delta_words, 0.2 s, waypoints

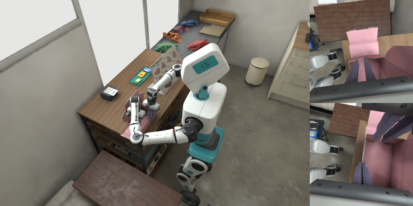R -93 1330 1066, -10 97 -22, -88 1 48, 3. L -189 1301 995, -2 100 -5, -88 0 47, 20. Base. Camera 2232, -3 73 68, 100 4 0

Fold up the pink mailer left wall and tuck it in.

R down 2 tipaway 0 close 2 L left 1 up 6 near 5 tipaway 1 open 1 B500500500
